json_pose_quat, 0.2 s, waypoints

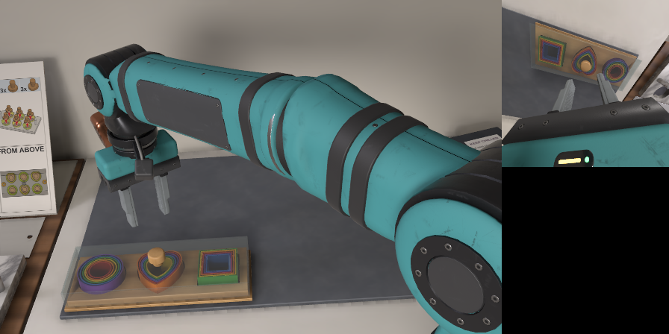R 577 309 161, 0 0 -100, -38 92 0, 43. Camera -168 233 734, 82 -10 -57, -16 -99 -6
{"arm": {"position": [0.577, 0.309, 0.161], "rotation": [0.000, -0.195, 0.981, 0.002], "gripper": 0.043}}

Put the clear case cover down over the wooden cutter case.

{"arm": {"position": [0.577, 0.310, 0.172], "rotation": [-0.001, -0.193, 0.981, 0.000]}}
